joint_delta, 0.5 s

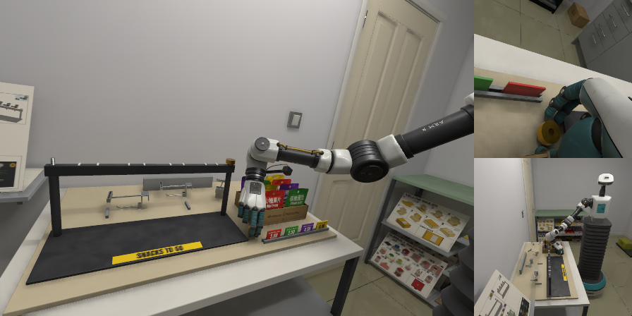R joints 28 37 59 69 -92 -90, 449 -437 880, 0 0 -100, 29 96 0, 38, tips 15 20 125, 24 73 125, 6 73 126, -10 40 66, -21 39 60. Torso joints 454. Base. Camera 696 104 1230, -28 -93 -24, -96 25 14

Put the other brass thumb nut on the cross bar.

R500500500499501499486t500508499i500494500m500493499r500500500l500500500 B500500500
